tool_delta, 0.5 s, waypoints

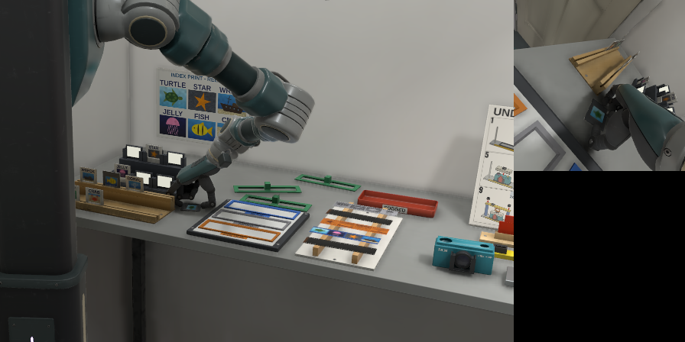R -132 655 1680, 0 100 9, -100 -1 7, 26, tips 17 19 106, 16 76 107, 6 43 74, -10 40 66, -21 39 60. Base. Camera 651, 1 31 95, 100 -4 0

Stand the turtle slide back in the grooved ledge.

R501499502501500501485t500504499i501497500m500500495r500500495l501500496 B499500499
